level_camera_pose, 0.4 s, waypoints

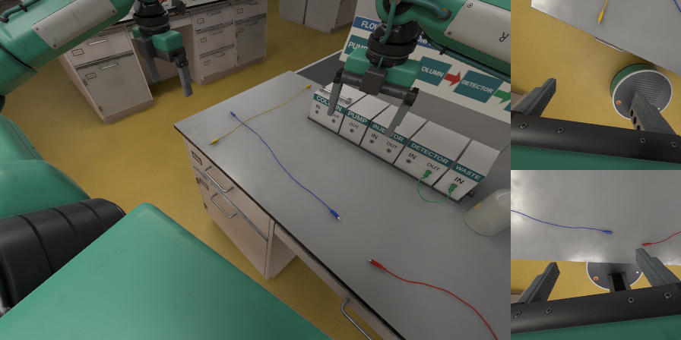R 214 282 388, 0 100 0, 82 0 -57, 110. L -213 289 544, 0 100 0, 82 0 -57, 110. Base. Camera 573, 0 75 66, 100 0 0
R554571347500600500582500443110 L447572386500600500582500443110 B500500500

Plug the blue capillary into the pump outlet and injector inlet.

R554577346504600503568500426097 L450578392502600503588500453099
